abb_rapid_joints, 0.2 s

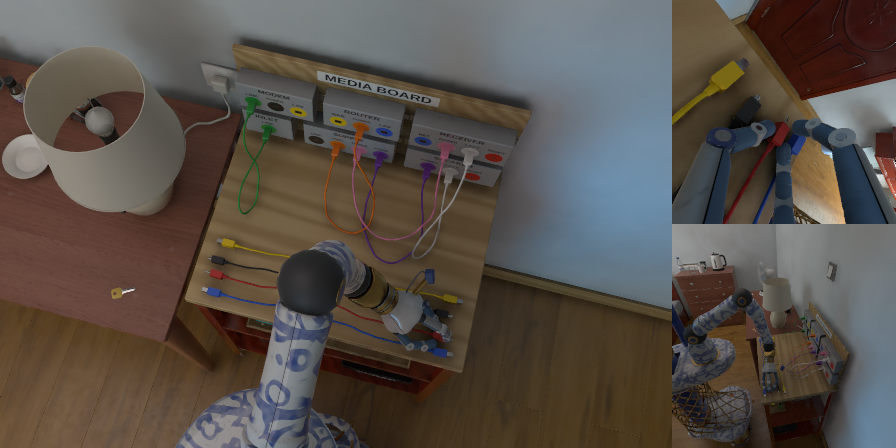R joints 7 52 -7 116 108 -48 43, 386 -275 801, -23 -75 -63, -92 -4 38, 23, tips 0 -20 146, 17 10 147, -17 9 146. Torso joints 523. Base. Camera 92 -105 2248, 33 4 -94, 12 -99 0
MoveAbsJ [6.7,51.6,-7.2,115.9,107.9,-48.3,42.6], vmax, fine, tool0;
g_MoveTo 23.5;
Set_thumb [0.0,-20.2,146.3];
Set_index [17.3,9.7,146.6];
Set_middle [-16.8,9.2,146.1];
Set_torso [523.0];
Set_base [0.0,0.0,0.0];

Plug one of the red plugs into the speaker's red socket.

MoveAbsJ [6.6,51.6,-7.2,115.9,107.9,-48.3,42.7], vmax, fine, tool0;
g_MoveTo 23.7;
Set_thumb [0.0,-20.0,146.6];
Set_index [16.3,9.2,146.5];
Set_middle [-17.4,9.3,146.2];
Set_base [0.1,-0.1,0.0];
